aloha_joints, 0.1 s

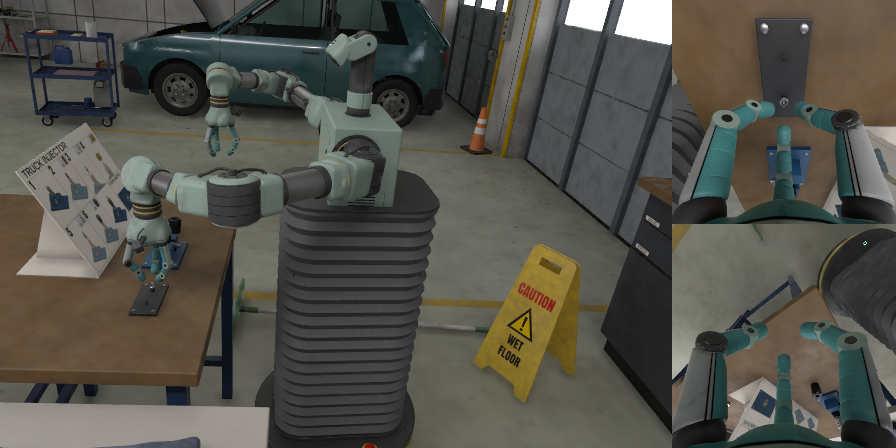R joints 105 70 -93 116 -122 122 74, 404 -374 152, 0 0 -100, -34 94 0, 43, tips 0 -30 146, 26 15 146, -26 15 146. L joints 95 45 -101 97 -118 99 48, 519 254 53, 0 0 -100, 90 44 0, 26, tips 0 21 147, 18 -11 147, -18 -11 147. Torso joints 343. Base. Camera 288 1360 711, -15 -89 -42, -99 13 8
[1.665, 0.778, -1.765, 1.693, -2.054, 1.726, 0.835, 0.19, 0.000, 0.021, 0.147, 0.018, -0.011, 0.147, -0.018, -0.011, 0.147, 1.836, 1.224, -1.616, 2.017, -2.135, 2.123, 1.300, 0.30, 0.000, -0.030, 0.146, 0.026, 0.015, 0.146, -0.026, 0.015, 0.146, 0.343, 0.000, 0.000, 0.000]

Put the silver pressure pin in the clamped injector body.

[1.644, 0.777, -1.766, 1.692, -2.062, 1.709, 0.845, 0.19, 0.000, 0.021, 0.147, 0.018, -0.011, 0.147, -0.018, -0.011, 0.147, 1.836, 1.224, -1.616, 2.017, -2.135, 2.123, 1.300, 0.31, 0.000, -0.030, 0.146, 0.026, 0.015, 0.147, -0.026, 0.015, 0.147, 0.343, 0.000, 0.000, 0.000]
